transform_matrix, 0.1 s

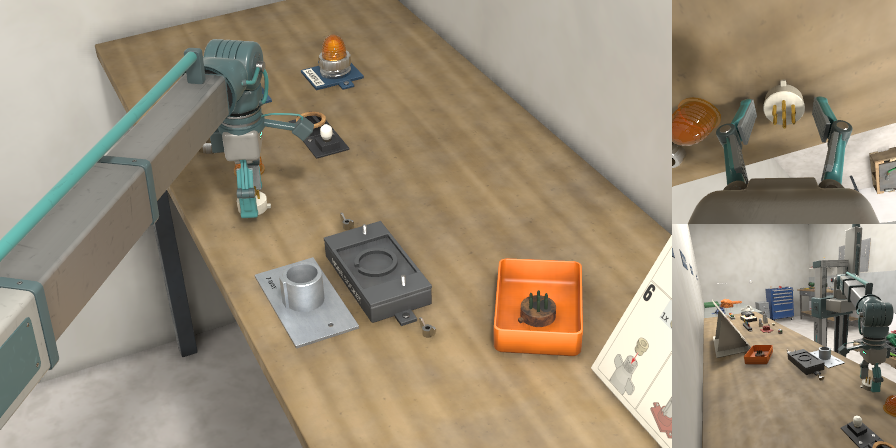R 791 -581 21, 0 0 -100, -92 40 0, 66. Base. Camera -614 -218 971, 77 -27 -57, -38 -92 -7
matrix: -0.401 -0.916 0.000 0.791 -0.916 0.401 0.004 -0.581 -0.004 0.002 -1.000 0.021; gripper: 0.066
base: 0.000 0.000 0.000

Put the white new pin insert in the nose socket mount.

gripper: 0.026
